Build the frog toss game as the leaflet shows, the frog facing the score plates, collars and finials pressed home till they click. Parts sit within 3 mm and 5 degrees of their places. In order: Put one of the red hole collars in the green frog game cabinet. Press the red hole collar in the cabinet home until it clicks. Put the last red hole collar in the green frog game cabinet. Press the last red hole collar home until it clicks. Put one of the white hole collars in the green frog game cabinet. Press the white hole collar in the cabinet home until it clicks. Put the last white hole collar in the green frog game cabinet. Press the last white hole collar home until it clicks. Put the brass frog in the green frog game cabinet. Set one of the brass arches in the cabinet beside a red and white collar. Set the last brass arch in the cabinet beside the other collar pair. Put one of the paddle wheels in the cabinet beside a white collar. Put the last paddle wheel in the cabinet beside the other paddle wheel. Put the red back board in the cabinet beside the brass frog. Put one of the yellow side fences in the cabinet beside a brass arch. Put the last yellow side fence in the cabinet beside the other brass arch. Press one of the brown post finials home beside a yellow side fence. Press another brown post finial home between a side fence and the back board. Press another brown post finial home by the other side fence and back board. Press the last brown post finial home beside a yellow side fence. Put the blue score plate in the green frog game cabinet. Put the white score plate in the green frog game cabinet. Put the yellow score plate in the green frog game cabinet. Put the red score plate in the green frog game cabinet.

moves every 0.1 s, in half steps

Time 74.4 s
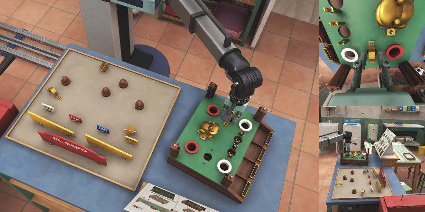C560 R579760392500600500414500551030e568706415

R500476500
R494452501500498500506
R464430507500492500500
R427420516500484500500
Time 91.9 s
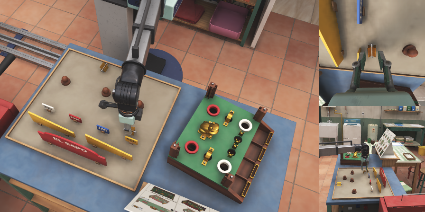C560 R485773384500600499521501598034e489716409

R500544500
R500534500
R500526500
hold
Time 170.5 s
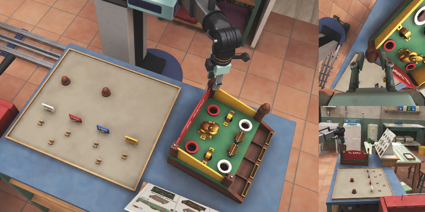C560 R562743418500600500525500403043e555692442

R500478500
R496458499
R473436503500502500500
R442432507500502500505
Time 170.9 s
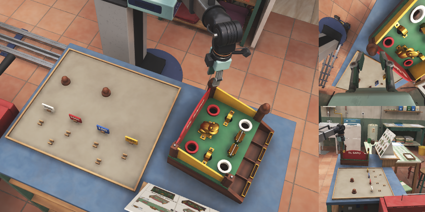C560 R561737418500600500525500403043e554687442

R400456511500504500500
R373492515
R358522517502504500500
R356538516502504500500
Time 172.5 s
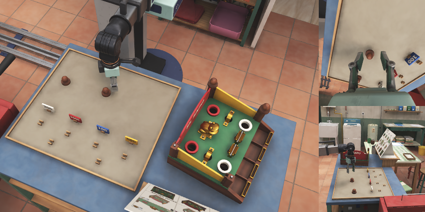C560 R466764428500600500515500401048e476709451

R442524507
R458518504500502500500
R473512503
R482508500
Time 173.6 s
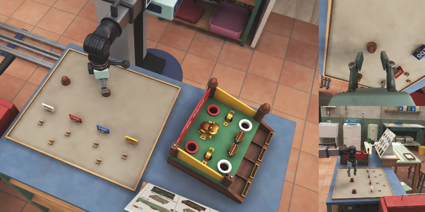C560 R458767429500600500514500401048e467712452

R500522502
R500542502
R500554500
R500550500
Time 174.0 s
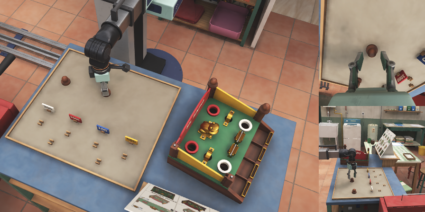C560 R458773429500600500514500401048e467717452

R502540500
R502528500
R500516500
hold
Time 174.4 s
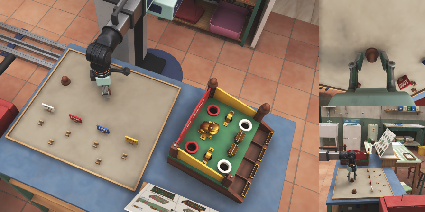C560 R458778429500600500514500401048e468722452

hold
R500500500500500500467
hold
hold
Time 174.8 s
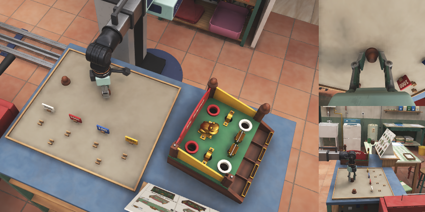C560 R458779429500600500514500401028e467722452

hold
hold
hold
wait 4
R502478498
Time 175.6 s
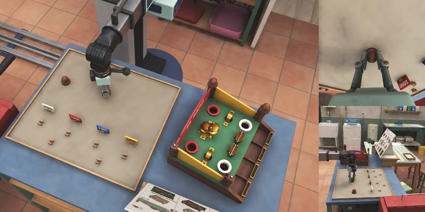C560 R458779429500600500514500401025e468722452

R508452491
R526424471500498500500
R547408446
R569404420500496500500
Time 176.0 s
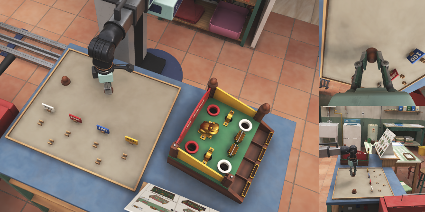C560 R462767424500600500514500401025e471713448

R584410405500496500500
R594422394500496500500
R599432391500496500500
R600438387500494500500
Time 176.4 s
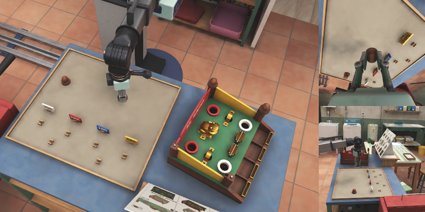C560 R480751405499600500517500401025e484700431

R600442387
R600444385500494498500
R602448386
R603452384498494498500
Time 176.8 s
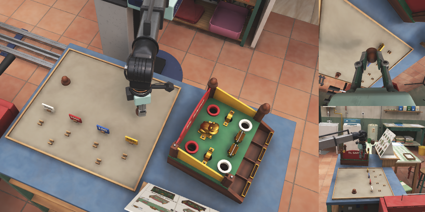C560 R498742384500600500520501402025e499691411

R605456384
R603462384500494500500
R600470387
R587484403500496500500
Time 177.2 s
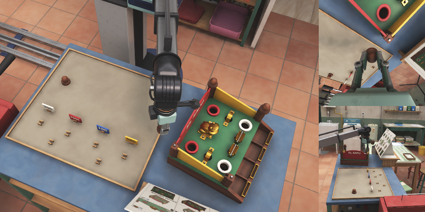C560 R516735364499600501523501403025e515684391

R568496424
R545510450498498500500
R527520469
R513522484
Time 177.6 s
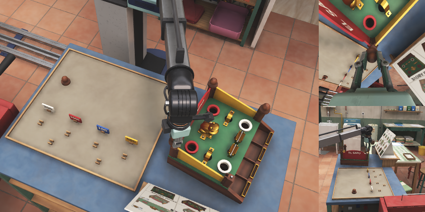C560 R524737355499600500524500403025e523685380

R505520495
hold
R500506500
hold
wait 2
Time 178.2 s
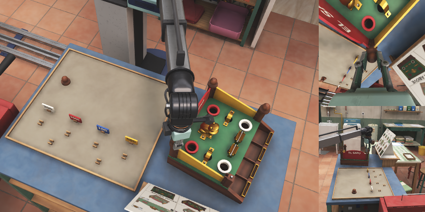C560 R525739355500600500524500403025e524687380

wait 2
R500504500
R500510500
R500514500
R500514500
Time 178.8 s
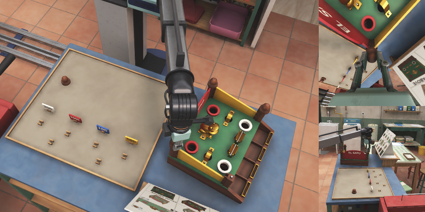C560 R525740355500600500524500403025e524688380

R500514500
R500514500
R500518500
R500524500
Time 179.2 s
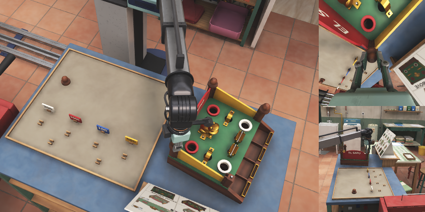C560 R525743355500600500524500403025e524690380

R500526500
R500532500
hold
R500528500
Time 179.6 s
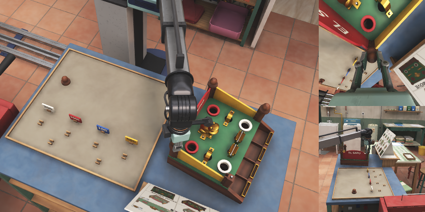C560 R525743355500600499524499403026e524691379

R500516500
R500502500
R500500500
hold
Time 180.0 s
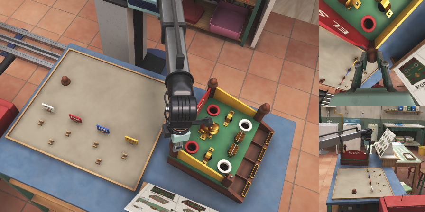C560 R525743355500600500524500403025e524691380

R500498500
hold
hold
hold
R500498500500500500517
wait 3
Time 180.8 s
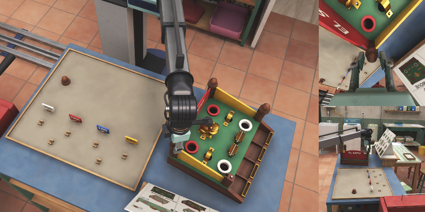C560 R525743355500600500524500403043e524690380

hold
hold
R500498500
R500478500
R495456503500500500505
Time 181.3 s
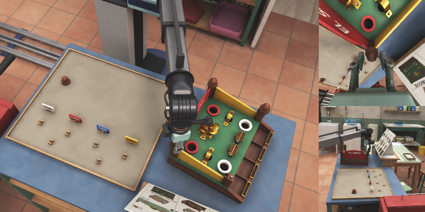C560 R525742355500600500524500403043e524690380

R473434521
R446430544
R415450569500502500500
R395480587
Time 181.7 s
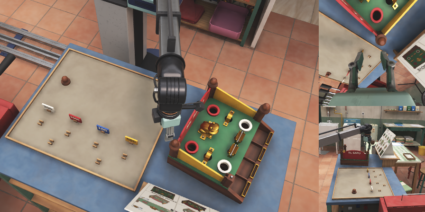C560 R514730363500600500524500403048e517680386

R381508595500504500500
R378520598
R378528598500504500500
R379534596502504500500
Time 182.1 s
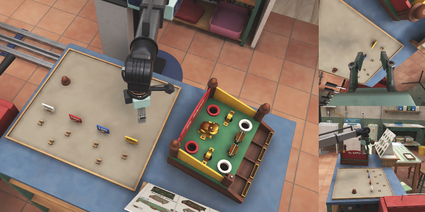C560 R492734380500600499522499402048e498682403

R379538596502504500500
R381540597
R381540597500504500500
R381542597
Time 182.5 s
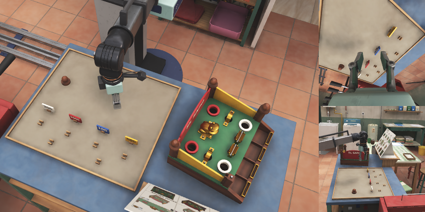C560 R474740395500600500520500402048e479689419

R381544595500504500500
R381546595502504502500
R381546595502504502500
R383546595
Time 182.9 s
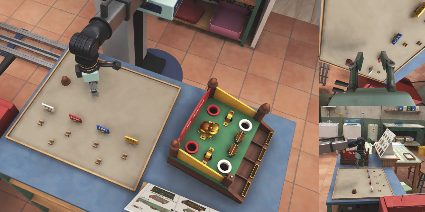C560 R452748412500600500518500402048e461696434

R383548595500504500500
R383548595
R386550593500504502500
R391550588502504502500
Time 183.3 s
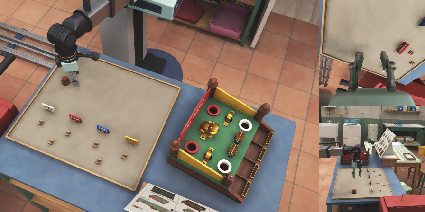C560 R429758430501600500515499401048e444704450

R410544574
R429538557
R451530539
R466524526
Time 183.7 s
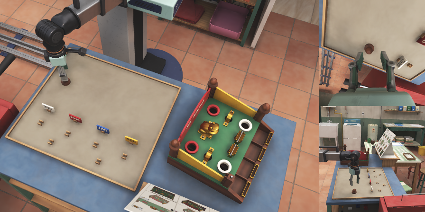C560 R416765440500600500514500401048e432710459

R478520516
R488514510500502500500
R495508505
hold
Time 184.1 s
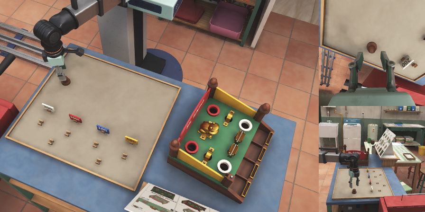C560 R414767442500600500514500401048e430712461

hold
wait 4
R500522500
R500542500
R500554500
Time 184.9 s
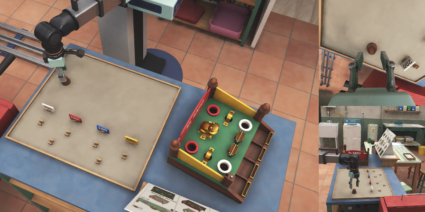C560 R414770442500600500513500401048e430715461

R500550500
R500540500
R500530500
R500516500
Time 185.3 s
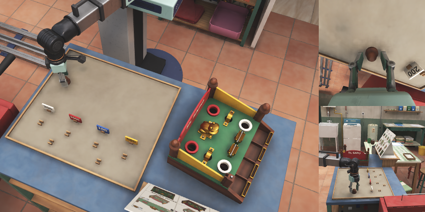C560 R414778442500600500513500401048e430721461

hold
hold
R500500500500500500467
hold
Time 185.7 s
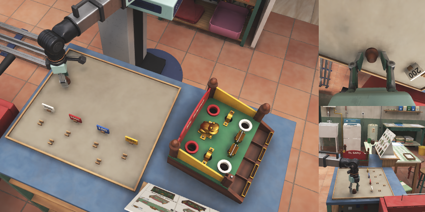C560 R414779442500600500513500401044e430722461

hold
hold
hold
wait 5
R505480497
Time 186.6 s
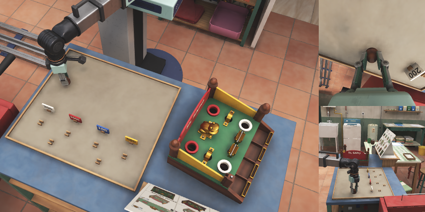C560 R414779442500600500513500401025e430722461

R516460489
R545438466500502500500
R574430445500506500500
R598430426500508500500
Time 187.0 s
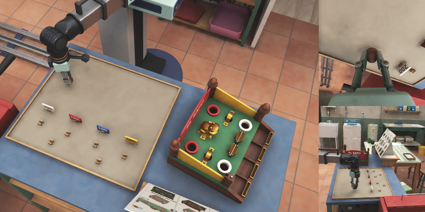C560 R421770437500600500512500401025e436714457

R610432418500508500500
R617436413500508500500
R620442412500510498500
R620444410500510498500
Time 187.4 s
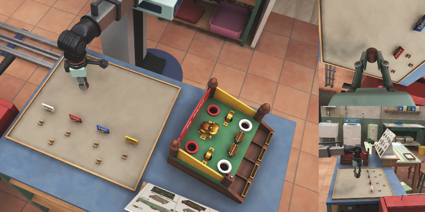C560 R441758422499600500507500400025e453704444

R620446410498510498500
R620446410498508500500
R622448410498508500500
R622450410500508500500
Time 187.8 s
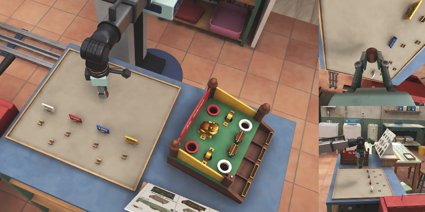C560 R463748406499600500501500400025e471696430

R622450410500510498500
R622452410500510498500
R622452408500510498500
R622452408500510498500
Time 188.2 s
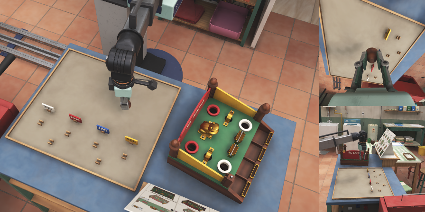C560 R485740390500600500495500400025e489688414

R622454408498510500500
R622454408498508500500
R622456408498508500500
R624458409500508498500
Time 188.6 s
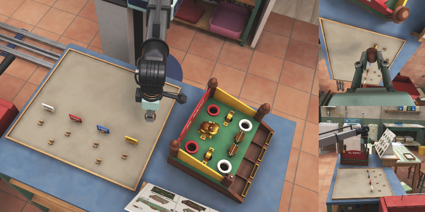C560 R507731374499600500490500401025e508681399

R624462409500510498500
R625466407500510498500
R625470407500510500500
R627474405498510500500
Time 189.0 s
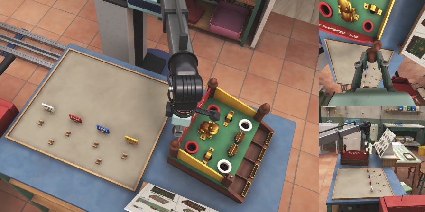C560 R529725358500600501484501401025e528674382

R627480405498510500500
R627490405498510500500
R627502405500510500500
R622522410500508498500
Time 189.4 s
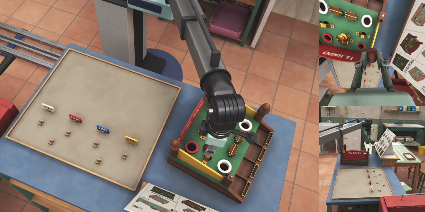C560 R552723341499600500477500403025e548672365

R612542418500508498500
R584558439
R555564460498504500500
R527558479
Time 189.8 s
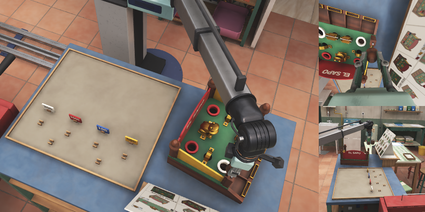C560 R568732330500600500474500404025e563680353

R512544492
R505532497
R502522500
R500512500
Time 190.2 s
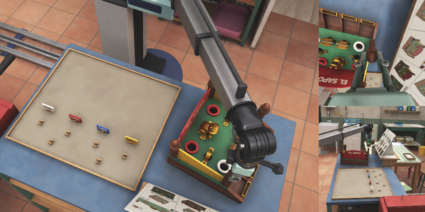C560 R570738328500600500473500404025e564686353

hold
hold
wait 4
R500504500
R500510500
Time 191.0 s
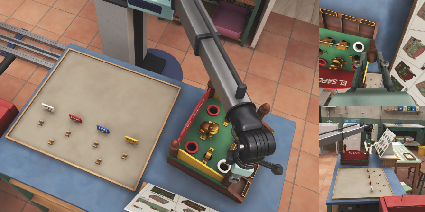C560 R570739328500600500473500404025e564686353

R500514500
R500514500
R500514500
R500516500
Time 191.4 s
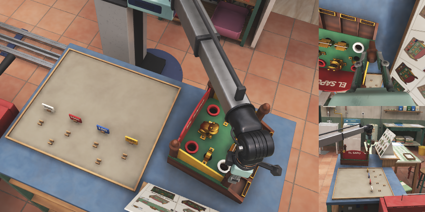C560 R570741328500600500473500404025e564688353

R500522500
R500528500
R500530500
R500536500
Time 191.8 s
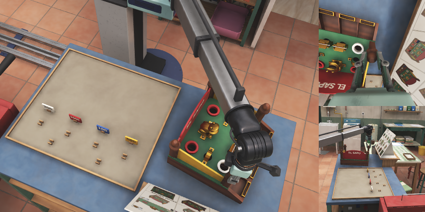C560 R570743328500600499473499404026e564691353

R500536500
R500534500
R500518500
R500504500
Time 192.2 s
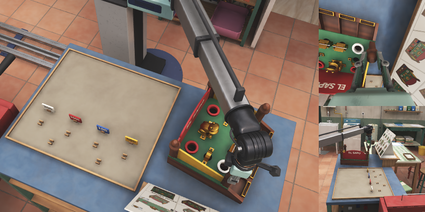C560 R570743328500600499473499404026e564691352

R500500500
hold
hold
R500500500500500500517
hold
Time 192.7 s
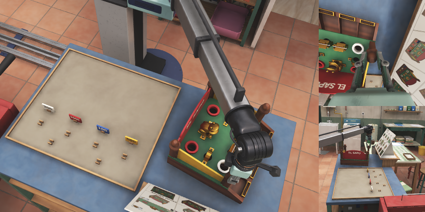C560 R570743328500600499473500404026e564690353

hold
R500500500
R500496500
R500478500
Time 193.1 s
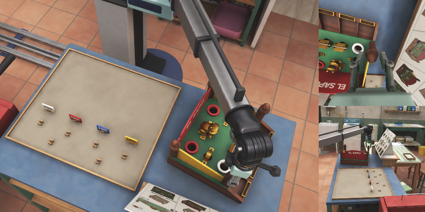C560 R570743328500600500473500404043e564690353

R498454502
R482424511500502500500
R457406522502502500484
R421416539500502500500
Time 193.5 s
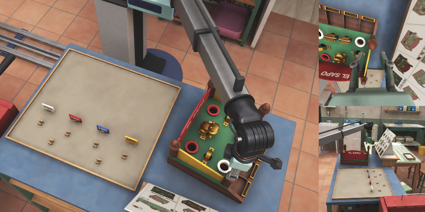C560 R567732330500600500473500404043e562680354

R391442556500504500500
R370472568
R364492571500504500500
R363506573500504500500
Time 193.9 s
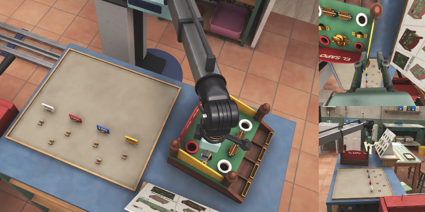C560 R546724341500600500471500404027e542674365

R364514571
R364520571502504500500
R364526571502504500500
R364530571
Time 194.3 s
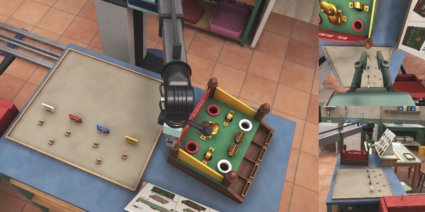C560 R518728354501600500468500405027e520677377

R366532571500504502500
R366536571500504502500
R366540569500504502500
R368546570500504500500
